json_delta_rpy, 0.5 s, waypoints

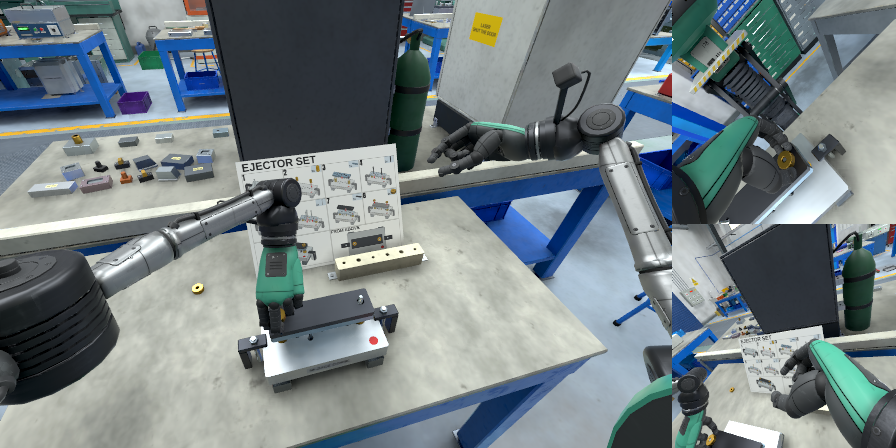R 517 -330 365, 6 84 -54, 100 -8 0, 16, tips 15 25 124, 15 68 125, 6 44 74, -10 40 66, -22 39 60. L 431 -2 146, -1 0 -100, 98 -22 -1, 24, tips 14 -26 125, 23 -65 125, 6 -66 125, -10 -43 56, -22 -42 51. Base. Head -15 39. Camera 93 -23 637, 73 -20 -65, -26 -97 1

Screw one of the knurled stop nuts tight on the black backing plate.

{"right": {"position": {"x": 0.1, "y": 0.2, "z": -0.2}, "thumb": {"thumb_x": -0.1, "thumb_y": 0.1, "thumb_z": 0.0}, "index": {"index_x": -0.6, "index_y": 0.3, "index_z": -0.3}, "middle": {"middle_x": -0.1, "middle_y": 0.1, "middle_z": 0.2}, "ring": {"ring_x": -0.1, "ring_y": 0.2, "ring_z": -0.5}, "little": {"little_x": 0.4, "little_y": 0.5, "little_z": -0.4}}, "left": {"position": {"x": -0.3, "y": -2.5, "z": -1.2}, "rotation": {"roll": 0.1, "pitch": 0.3, "yaw": 56.8}, "grip": 0.38, "thumb": {"thumb_x": 1.1, "thumb_y": 5.5, "thumb_z": -0.1}, "index": {"index_x": 0.1, "index_y": -6.5, "index_z": 0.0}, "middle": {"middle_x": 0.0, "middle_y": -6.6, "middle_z": 0.1}, "ring": {"ring_x": 0.0, "ring_y": 2.3, "ring_z": 6.4}, "little": {"little_x": 1.0, "little_y": 2.6, "little_z": 4.1}}, "base": {"forward": 0.0, "left": -0.1, "turn_left": 0.0}, "head": {"pan": 0.0, "tilt": -0.1}}
